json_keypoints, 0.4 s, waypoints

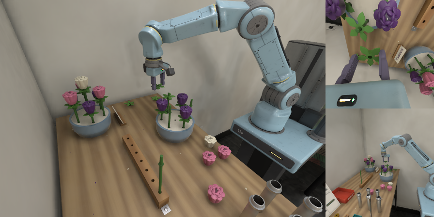R 575 -267 201, -3 5 -100, 92 40 -1, 51. Base. Camera 870 260 482, -45 -71 -54, -85 52 3
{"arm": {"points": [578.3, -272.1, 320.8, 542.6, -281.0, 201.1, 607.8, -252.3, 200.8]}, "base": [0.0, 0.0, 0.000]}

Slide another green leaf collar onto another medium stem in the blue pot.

{"arm": {"points": [594.7, -151.9, 336.4, 561.4, -158.1, 216.6, 623.7, -134.6, 216.6]}, "base": [0.0, 0.2, 0.000]}
